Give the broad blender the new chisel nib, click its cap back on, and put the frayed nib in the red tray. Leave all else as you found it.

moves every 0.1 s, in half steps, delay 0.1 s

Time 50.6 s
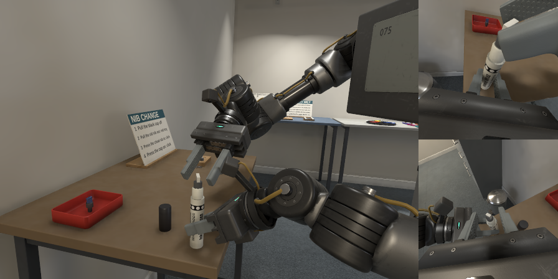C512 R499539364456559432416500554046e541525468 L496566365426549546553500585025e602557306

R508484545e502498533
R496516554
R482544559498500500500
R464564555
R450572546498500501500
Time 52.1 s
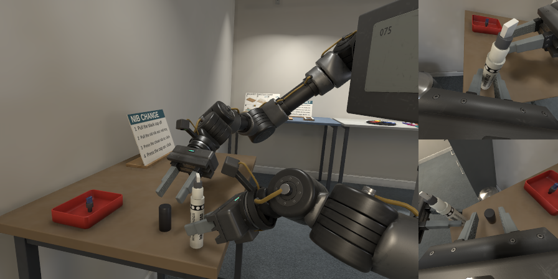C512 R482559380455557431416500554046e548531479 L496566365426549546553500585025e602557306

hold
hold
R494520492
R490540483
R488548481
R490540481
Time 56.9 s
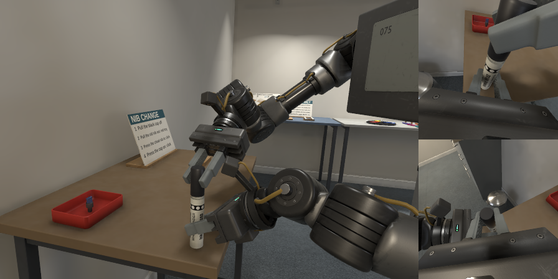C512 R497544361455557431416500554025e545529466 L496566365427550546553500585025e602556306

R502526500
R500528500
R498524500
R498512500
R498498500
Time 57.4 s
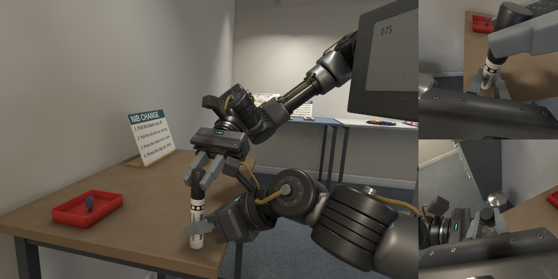C512 R497544362455556431416500554025e545530466 L496566365426549546553500585025e602556306

R500496500
hold
hold
R500496500
hold
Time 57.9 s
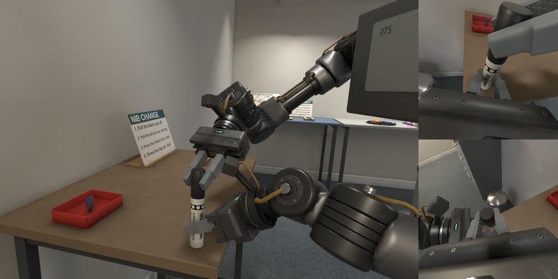C512 R497544362455557431416500554025e545529466 L497566365426549546553500585025e602556306

R500500500
R500502500
R500502500500498500523 L502500500500500500528
R500502500 L500500500
R500502500500500500500
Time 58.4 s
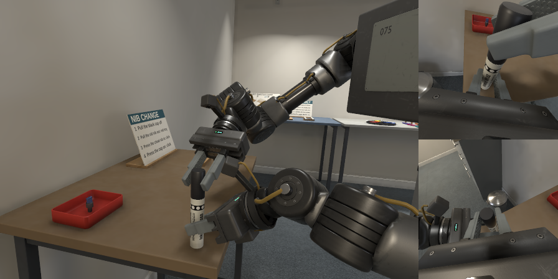C512 R497544361456557431416500554045e544529466 L497566365427550546553499585039e602556306

hold
hold
hold
R506492510 L512492494e508504500
R516478526 L528482484
R528462546 L546468470
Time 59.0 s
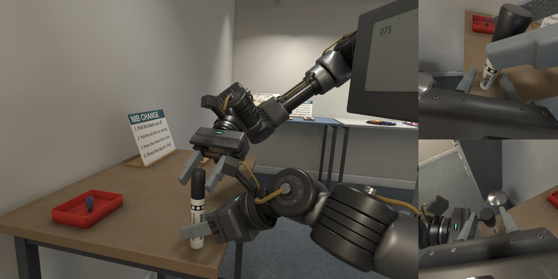C512 R498543362456557431416500554048e544529468 L498565365427549546553499585053e603557306

R538446558 L561454461
R543438561 L567444458
R541432561 L567440458
R535442553e469438546 L557446466
R523454540e469432546 L541460473
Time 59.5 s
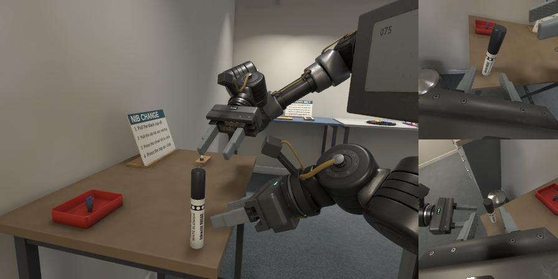C512 R507529377455557431416500554048e539520479 L513553355426549546553500585053e609552289

R514472526e476444533 L524474483
R507488512 L512488493
hold
R500500500
hold
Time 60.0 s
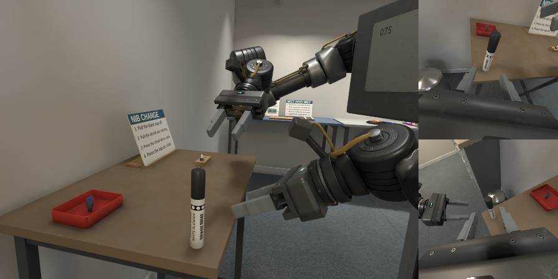C512 R510524381455557431416500554048e536513484 L518548352426549546553500585053e608549284

hold
hold
hold
hold
hold
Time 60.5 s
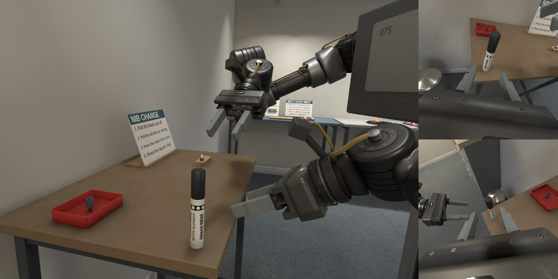C512 R510524381456557431416500554048e536513484 L518548352427550546553500585053e608549284

hold
hold
hold
hold
hold
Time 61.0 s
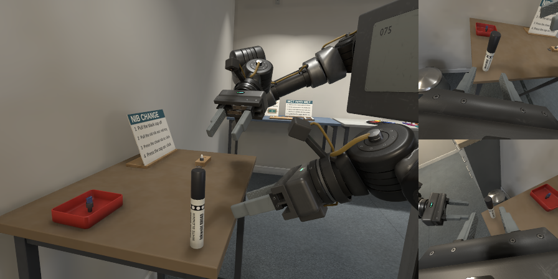C512 R510524381456557431416500554048e536513484 L518548352427550546553500585053e608549284

done
